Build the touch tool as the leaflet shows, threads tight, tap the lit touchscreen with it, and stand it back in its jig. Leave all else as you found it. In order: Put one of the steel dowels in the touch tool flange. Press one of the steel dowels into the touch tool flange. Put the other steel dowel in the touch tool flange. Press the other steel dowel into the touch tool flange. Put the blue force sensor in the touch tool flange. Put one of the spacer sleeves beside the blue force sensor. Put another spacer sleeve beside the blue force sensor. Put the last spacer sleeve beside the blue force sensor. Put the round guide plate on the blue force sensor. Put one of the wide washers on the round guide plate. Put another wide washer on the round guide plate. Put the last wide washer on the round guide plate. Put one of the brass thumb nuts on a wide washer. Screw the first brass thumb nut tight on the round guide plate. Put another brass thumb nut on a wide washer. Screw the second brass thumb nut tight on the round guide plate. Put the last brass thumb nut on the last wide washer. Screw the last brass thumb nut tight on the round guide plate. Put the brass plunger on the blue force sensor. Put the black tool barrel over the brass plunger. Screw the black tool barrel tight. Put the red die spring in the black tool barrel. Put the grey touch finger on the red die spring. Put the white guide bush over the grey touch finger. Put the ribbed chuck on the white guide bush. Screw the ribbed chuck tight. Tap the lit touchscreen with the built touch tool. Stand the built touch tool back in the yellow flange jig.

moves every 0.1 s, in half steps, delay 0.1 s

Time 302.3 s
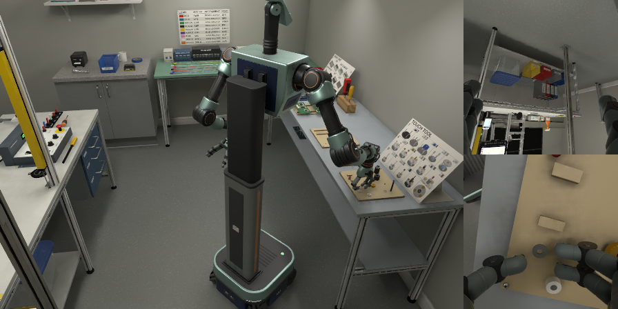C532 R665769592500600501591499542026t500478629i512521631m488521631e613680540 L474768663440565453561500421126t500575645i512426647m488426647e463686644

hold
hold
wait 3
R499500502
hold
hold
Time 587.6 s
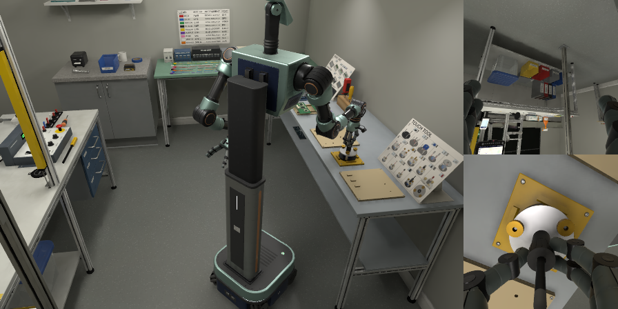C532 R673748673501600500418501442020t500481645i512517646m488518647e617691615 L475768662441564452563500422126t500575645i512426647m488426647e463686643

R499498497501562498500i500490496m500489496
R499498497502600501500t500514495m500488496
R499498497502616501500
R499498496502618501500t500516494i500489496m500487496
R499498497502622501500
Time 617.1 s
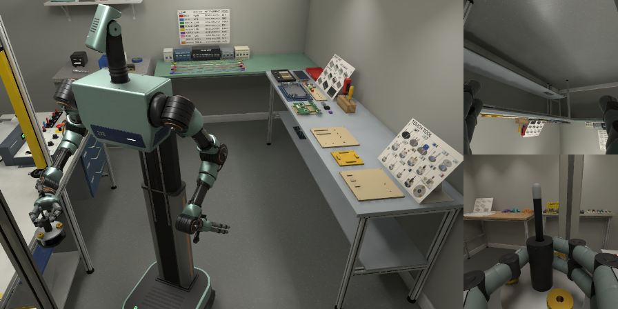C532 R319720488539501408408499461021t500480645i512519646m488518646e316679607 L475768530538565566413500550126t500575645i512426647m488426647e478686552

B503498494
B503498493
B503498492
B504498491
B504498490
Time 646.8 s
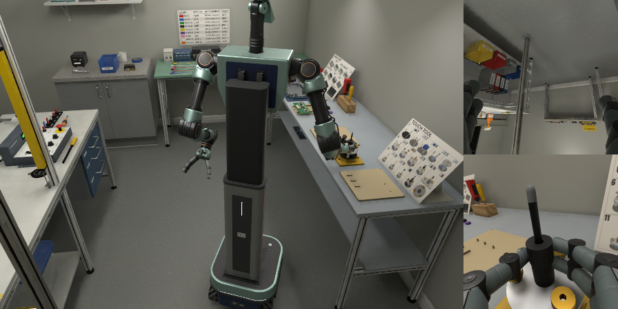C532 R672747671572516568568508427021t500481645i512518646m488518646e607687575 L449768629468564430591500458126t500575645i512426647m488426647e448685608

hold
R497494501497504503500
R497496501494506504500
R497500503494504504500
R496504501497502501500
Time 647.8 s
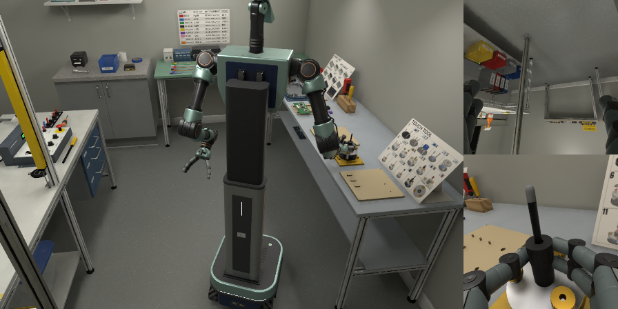C532 R671749672573520565565507424020t500481645i512518646m488518646e605688577 L449768629468565430591500458126t500575645i512426647m488426647e448685608

R500508500
hold
hold
hold
hold
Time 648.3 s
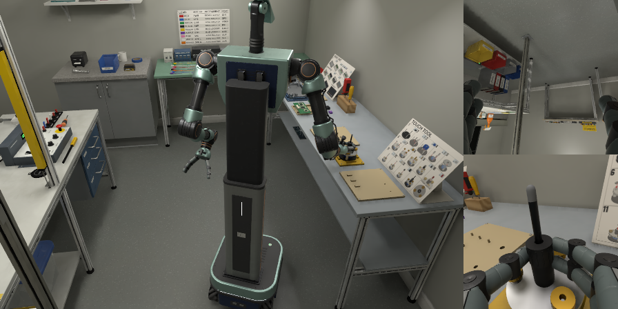C532 R671751672573520565565507424021t500480645i512518646m488518646e605688577 L449768629468564430591500458126t500575645i512426647m488426647e448685608

hold
R498498499t500526487i500478491m500479491
Rt500511496i500491497m500492497
Rt500499500i500501500m500501500
Rt500498500i500502500m500502500
Rt500497500i500503500m500503500
Rt500497500i500503500m500503500
R500500500t500493500i500507500m500508500
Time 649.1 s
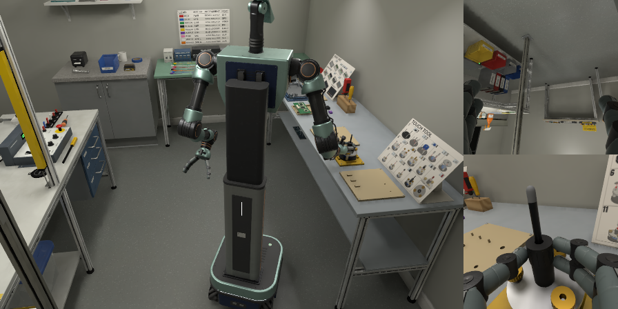C532 R671750672573520565565507424028t500477645i512522647m488522646e605688577 L449768629468565430591500458126t500575645i512426647m488426647e448685608

Rt500494500
Rt500496500m500505500
hold
R498498499
R491496490
R477494480t500496500i500503500m500503500
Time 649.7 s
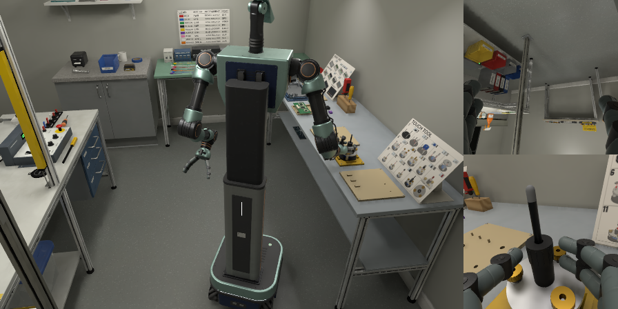C532 R671750672573520565565507424040t500471645i512528647m488528647e605688577 L449768629468565430591500458126t500575645i512426647m488426647e448685608

R461488467t500488500i500512500m500512500
R447482456t500480500i500520500m500519500
R432470440t500475500i500526500m500525500
R422460433t500474500i500528500m500527500
R423456435t500473500i500527500m500527500
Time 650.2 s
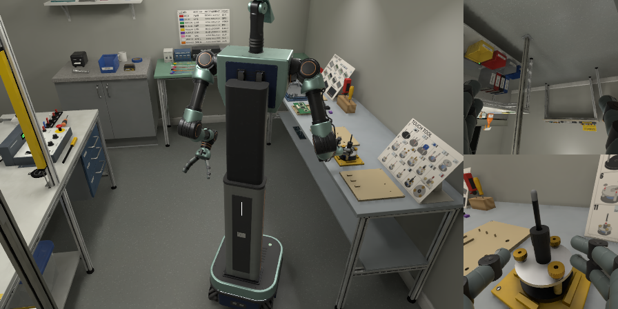C532 R659746660573521565565507424084t500449646i512550647m488549647e597681563 L449768629468564430591500458126t500575645i512426647m488426647e448685608

R436460446t500482500i500516500m500517500
R456470462i500511499m500511499
R472482476t500496499i500504499
R488490492
R496496499m500501500
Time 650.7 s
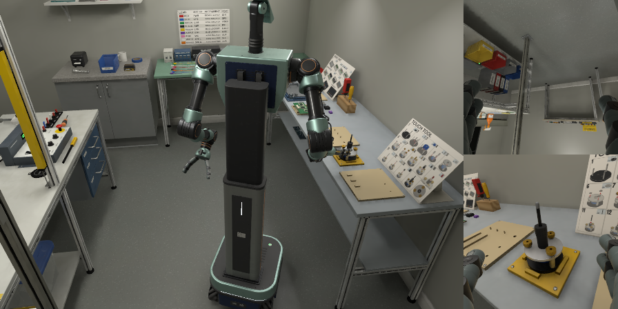C532 R646738649573520565565507424126t500426646i512574647m488573647e590673554 L449768629468565431591500458126t500575645i512426647m488426647e448685608

Rt500499500
hold
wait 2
R499502502
hold
hold
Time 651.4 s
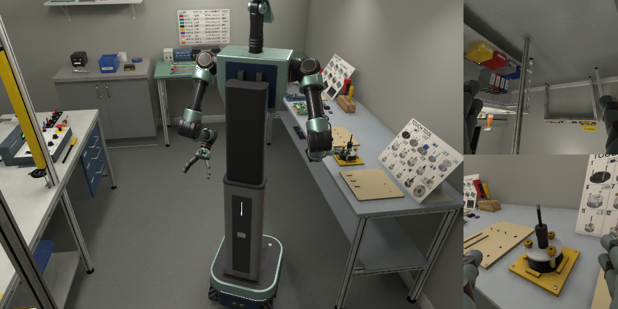C532 R646738649573520565565507424126t500425645i512574646m488574647e590673554 L449768629468565431591500458126t500575645i512426647m488426647e448685608

hold
hold
hold
hold
hold
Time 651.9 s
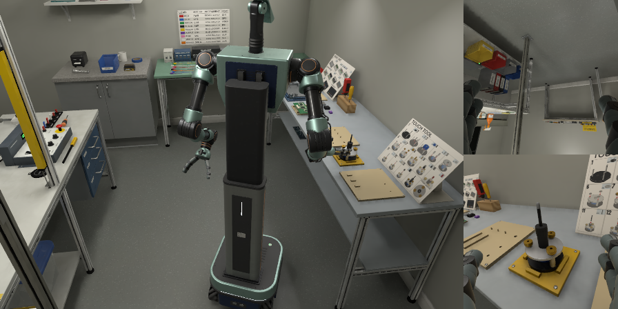C532 R646738649573520565565507424126t500425645i512574646m488574647e590673554 L449768629468565431591500458126t500575645i512426647m488426647e448685608

hold
hold
hold
hold
hold
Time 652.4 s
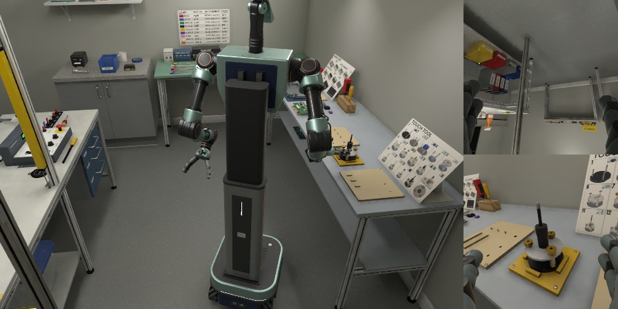C532 R646738649573520565565507424126t500425645i512574646m488574647e590673554 L449768629468565431591500458126t500575645i512426647m488426647e448685608

done
